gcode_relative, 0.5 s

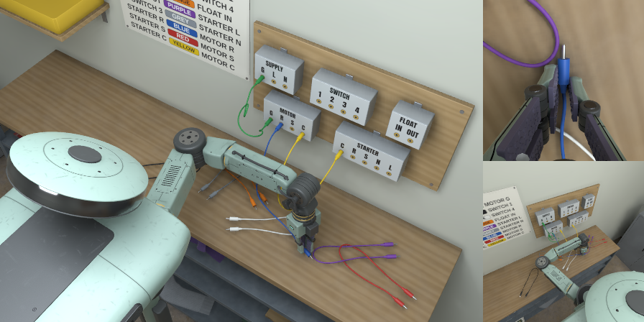R 574 -267 20, -4 -11 -99, -93 36 0, 11. Base. Camera -202 -593 1410, 52 37 -77, 56 -83 -1

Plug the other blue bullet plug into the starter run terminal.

G91 G1 X-25.5 Y0.1 Z52.5 A1.2 B-0.4 C13.9 S0.0
